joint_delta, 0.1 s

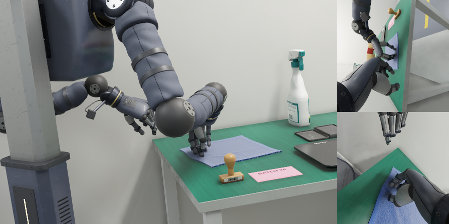R joints -24 31 1 118 56 -64 -49, 328 -239 16, 1 1 -100, 57 82 2, 21, tips 15 30 123, 21 64 125, 4 68 125, -12 62 122, -28 64 109. L joints -4 16 -58 125 -2 -60 -35, 303 -67 77, 53 0 -85, -6 100 -4, 17, tips 15 -24 125, 15 -69 125, 6 -44 74, -10 -40 66, -22 -39 60. Torso joints 786. Camera -1058 -1083 508, 81 55 -22, 54 -83 -10

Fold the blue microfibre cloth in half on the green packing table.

R504495504502498488501502t500497501i500500500m500499500r500500500l500500500 L500500500500500500500499t500500500i500500500m500500499r500500500l500500500
